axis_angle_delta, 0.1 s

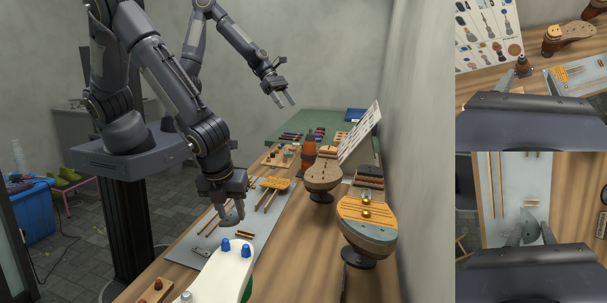R 484 -264 889, 8 30 -95, 99 10 12, 40. L 475 284 1067, 63 -23 -74, -34 -94 0, 70. Base. Camera 728 -788 1249, -41 85 -33, 90 43 -2

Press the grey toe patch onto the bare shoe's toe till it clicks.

right position: 1.1 1.1 1.8; rotation: 0.00 0.08 -1.00 9.5; gripper: 3.0
left position: 0.0 0.0 0.0
base: 0.0 0.0 0.0
